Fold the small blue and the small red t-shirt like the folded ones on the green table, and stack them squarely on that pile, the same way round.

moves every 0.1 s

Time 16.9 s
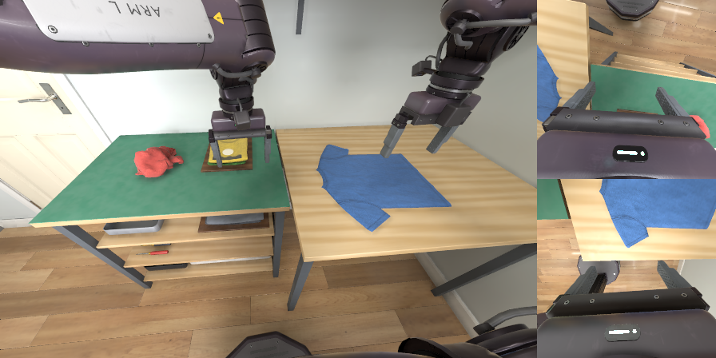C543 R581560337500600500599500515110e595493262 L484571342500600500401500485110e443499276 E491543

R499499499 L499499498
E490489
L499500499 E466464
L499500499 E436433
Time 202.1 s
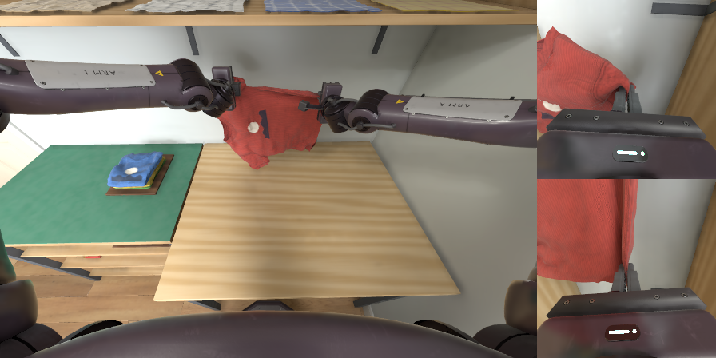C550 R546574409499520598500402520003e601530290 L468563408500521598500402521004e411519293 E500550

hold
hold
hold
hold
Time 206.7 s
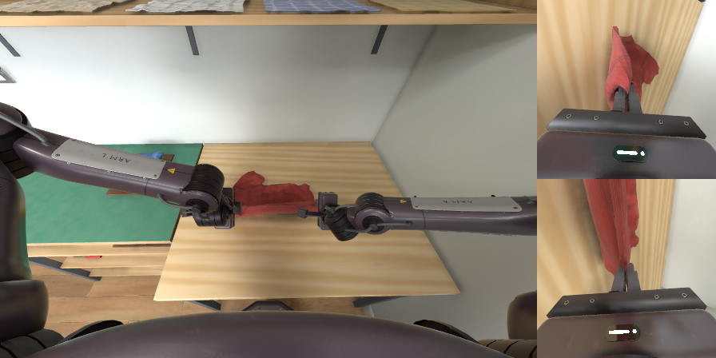C550 R546642339499570571499429570003e618555278 L469633329500583555499445583004e404537296 E500550

R501516475493500500500 L498517472491500501500
R502516475493501500500 L498516473491500500500
R502515477494501499500 L498516473492500500500
R501514477494500499500 L498516474492500501500
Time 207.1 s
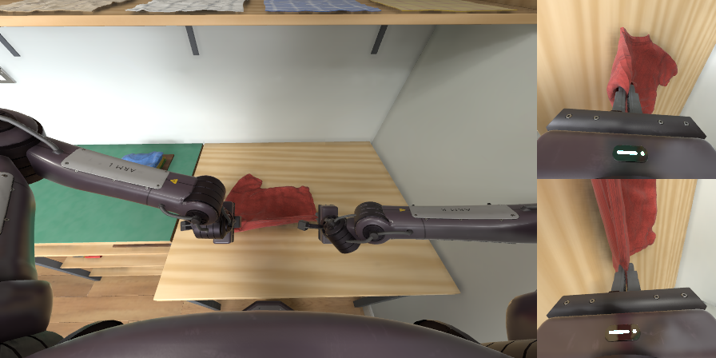C550 R546649328500577564499436577003e618557277 L469640318501589545499455589004e405541297 E500550

R501514478494500500500e499502501 L498516476492500501500
R502514479494501500500 L499516477492500501500
R502513481494501499500 L499515478492500501500
R502513481495500499500 L498514480493500501500e503506502
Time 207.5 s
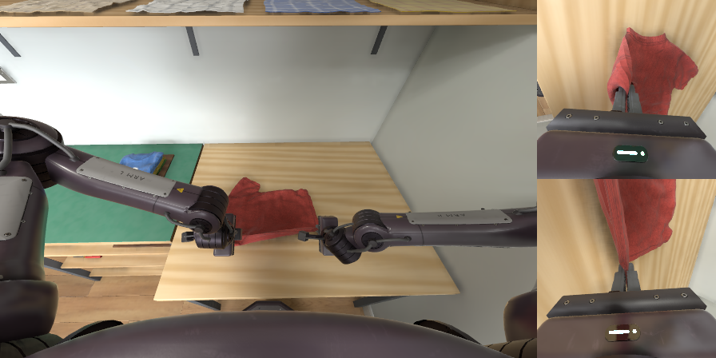C550 R546655320500582557499443582003e618560277 L470647309500594534499466594004e406545298 E500550

R501512482495500500500 L497514481494500500500e502506503
R501512483495500500500 L498513482495500500500
R502511485495500499500 L498512483495500500500
R502511486494500499500 L498512484495500501500
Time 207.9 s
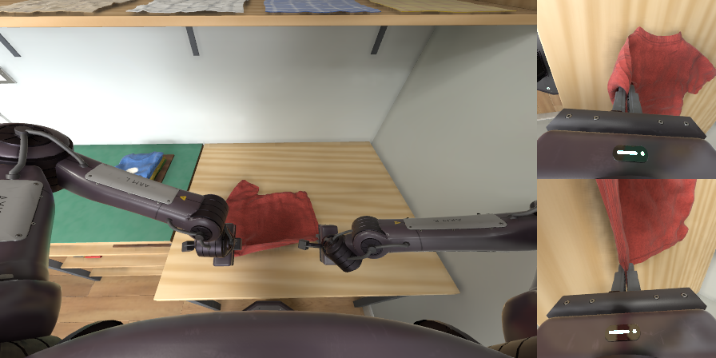C550 R546660313499586550499450586003e618562277 L470653303501596528499472596004e407548299 E500550

R501510487494501500500 L498511486495500501500
R501509488495501500500 L498510487496500501500
R502508490496500499500 L498509488496500501500
R502507491496500499500 L498507490497500500500
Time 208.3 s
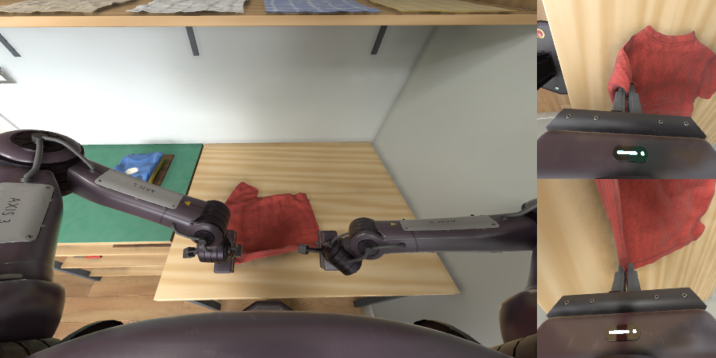C550 R546664309500590544499456590003e617563278 L470657298500597523499477597004e408552300 E500550

R501504494 L498504493498500500500
hold
hold
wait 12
L498502496498500501500
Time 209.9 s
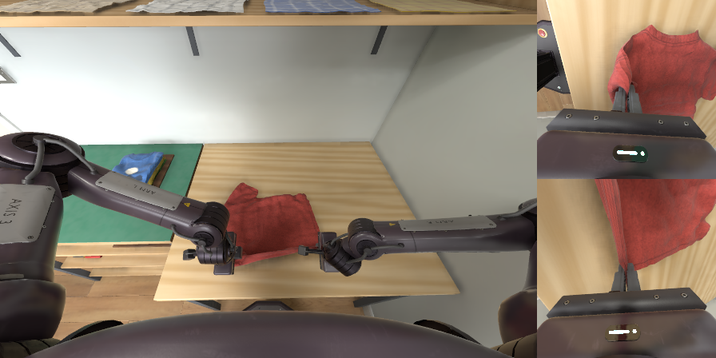C550 R546665307500591542499458591003e616564278 L470658297501598521499479598004e407552299 E500550

L499504494497500501500
L500505493495500501500
L500507491494500501500
L500507490494500500500
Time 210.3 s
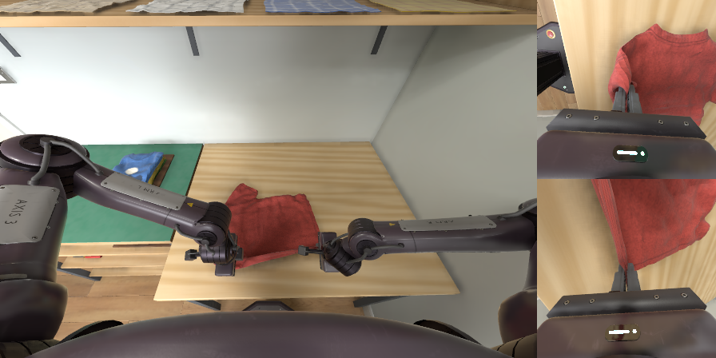C550 R546665307500591542499458591003e616564278 L470661295500599515499485599004e408554300 E500550

L500507491494500500500
L499506492495500501500
L499505493496501501513
hold
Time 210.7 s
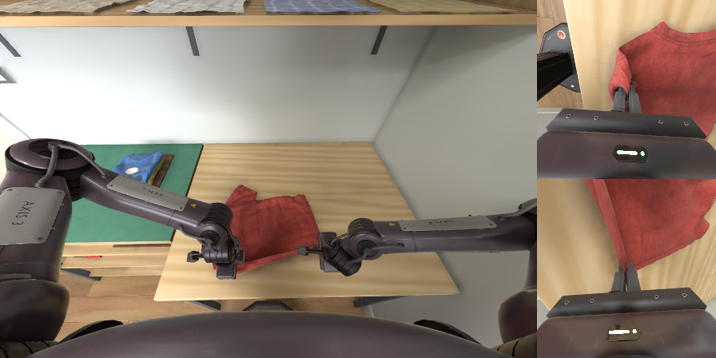C550 R546665307500591542499458591003e616564278 L471664292500600508499492600004e409556300 E500550

L498500497499500500500
hold
hold
hold
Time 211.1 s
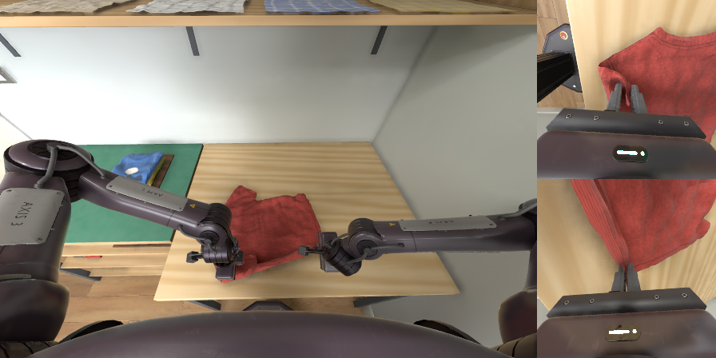C550 R547665307500590543499457590003e617564278 L470664291500600507499493600017e408556300 E500550

L501499499500500500520
hold
L500500499
hold
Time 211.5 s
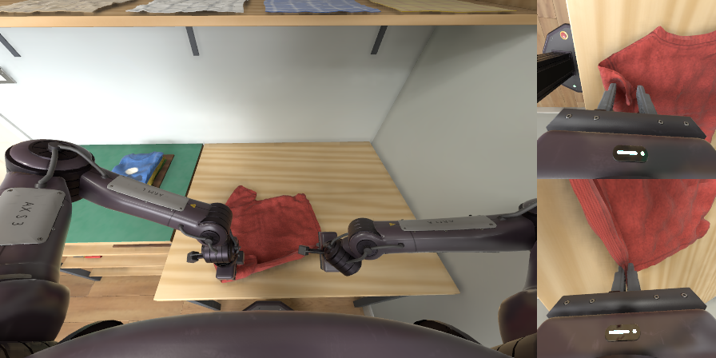C550 R547665307500590543499457590003e616564278 L471664291500600507499493600037e408556300 E500550

hold
hold
L499498499
L499493500499500500500
L499487501e498489500
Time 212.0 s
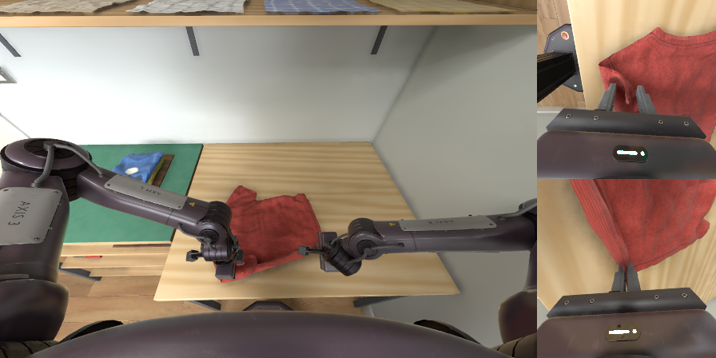C550 R547665307500590543499457590003e616564278 L471663291500600507499493600037e408555300 E500550

L499481502498500500500e498484499
L498477503497500500500
L498475506
L498475508498500500500
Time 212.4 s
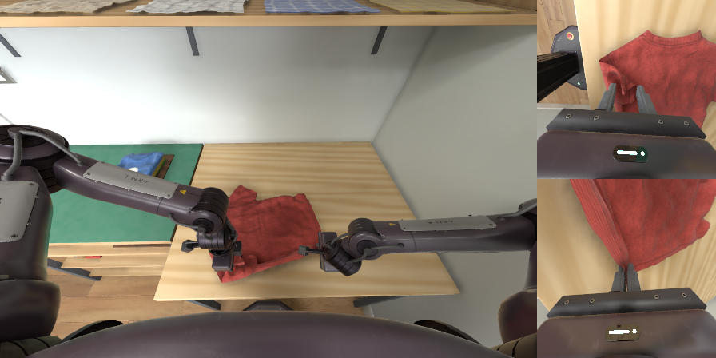C550 R546665307500590543499457590003e616564278 L470652294500600503499497600037e406548298 E500550

L497477511498500500500
L497480513498500500500
L497483512
L498488510499500500500
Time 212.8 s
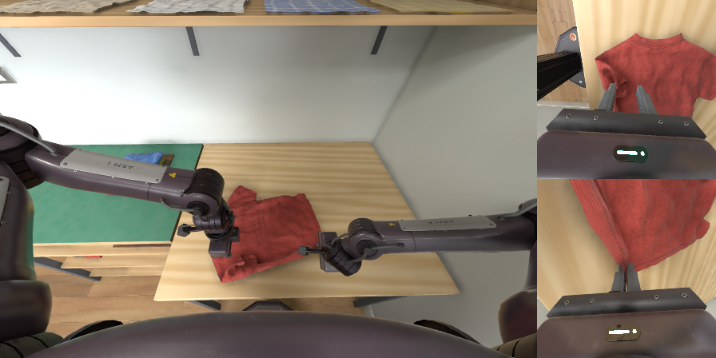C550 R547665307500590543499457590003e616564278 L469644300500600501499499600037e403543296 E500550

L499493505
hold
hold
hold
L500501499500504500500
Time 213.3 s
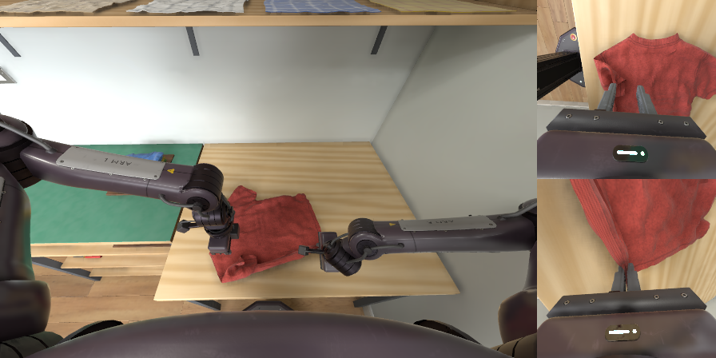C550 R547665307500590543499457590003e616564278 L469643301500600500499500600037e402542296 E500550

L501502499500508500500
L501503499500510500500
L501502499500510500500
L501502498500511500500e504497502
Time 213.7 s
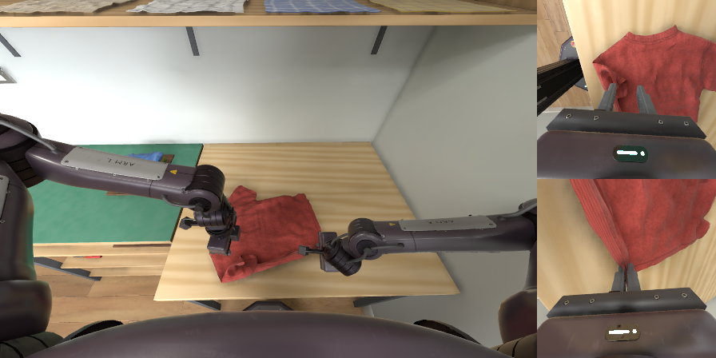C550 R547665307500590543499457590003e616564278 L469644300500600500513500599037e403542296 E500550

L501502498500512500500
L502503498500513500500
L502503498500513500500
L501503499500513500500
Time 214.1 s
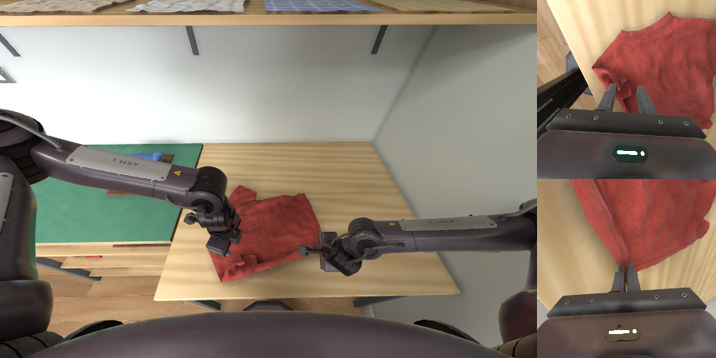C550 R547664307500590543499457590003e617564278 L470645300500600500529500596037e405541297 E500550

L501503499501514500500
L501503498501515500500
L502504498500515500503
L502504498500515500500
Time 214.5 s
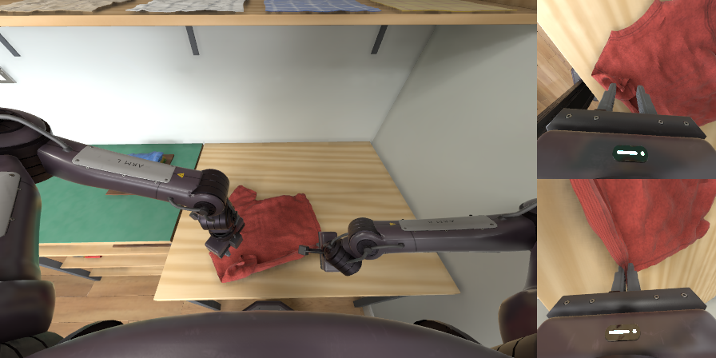C550 R547665307500590543499457590003e617564278 L471647300500600500552500585037e407542298 E500550

L502503499500516500500
L502503499500516500500e506497503
L501504498500516500500
L501504498500516500500
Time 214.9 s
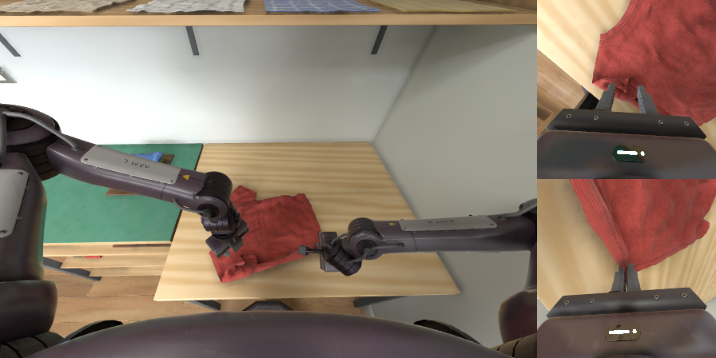C550 R546665307500590543499457590003e616564278 L472648300500600500572500570040e409541299 E500550

L502504498500517500500
L502504498500517500500
L502504498500516500500
L502503499500516500500
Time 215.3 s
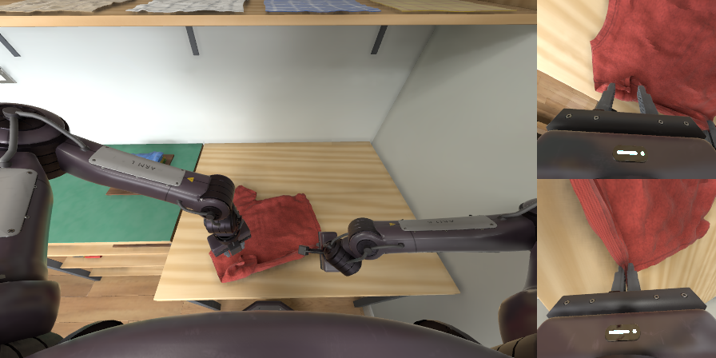C550 R547665307500590543499457590003e616564278 L473650299500600500585500552040e411541301 E500550

L502503499500516500500
L501503499501515499500e504497501
Re499498503 L501504498501515499500
L502503498500515500500
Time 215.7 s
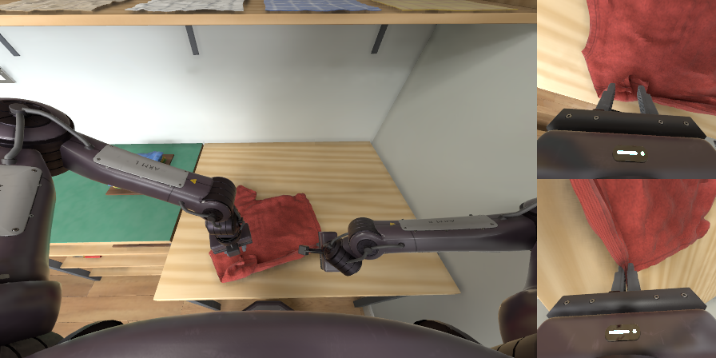C550 R547664307500590543499457590003e616564278 L474652299500600500596500527040e413540301 E500550

L501503499500514500500
L501503499500514500500
L501503498500513500500
L501503498500512500500e500506501
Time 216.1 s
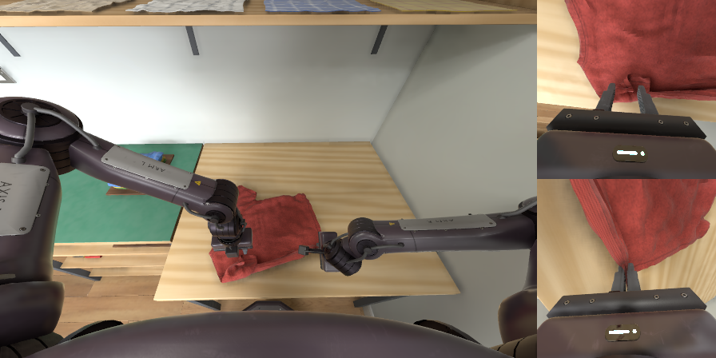C550 R547665307500590543499457590003e616563278 L474654299500600500600500506040e415540302 E500550

L501503498500512500500e496512500
L501502499500512500500
L501502499500511500500
L501502499500509500500
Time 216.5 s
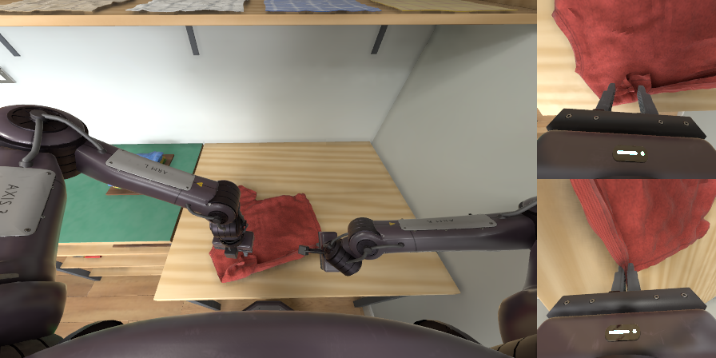C550 R547664307500590543499457590003e616563278 L475655299500600500599500490040e415543303 E500550

L501502499500508500500
L500501499500505500500
hold
hold
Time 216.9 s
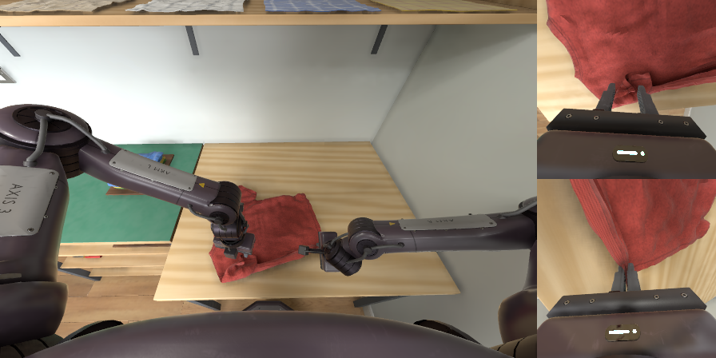C550 R546664307500590543499457590003e616563278 L475656299500600500598500480040e415543303 E500550

L500499498501496500503
L500499497501492500500
L500500496500489500500
L499500497500488500500
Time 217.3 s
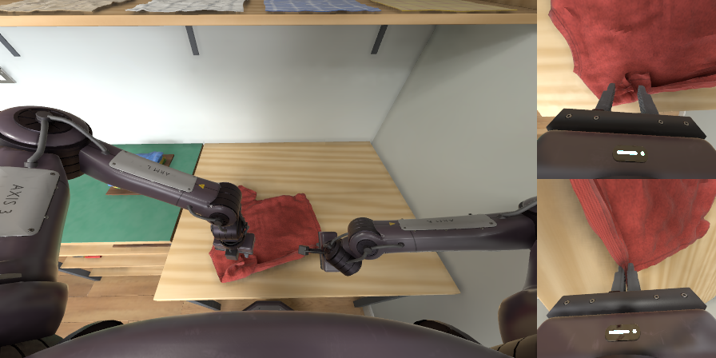C550 R546664307500590543499457590003e616563278 L476656298500600500600500490043e415544303 E500550

L499500497500489500500
L500500496500488499500
L500500496500487499500
L499500497500487500500
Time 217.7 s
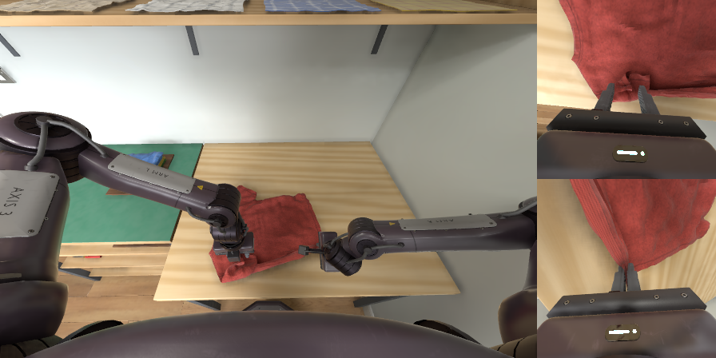C550 R546664307500590543499457590003e616563278 L476656297500600500600500509043e414546302 E500550

L499500497500487500500
L500500497500486500503
L500500496500486500500e502503501
L500501496500485500500e502502501
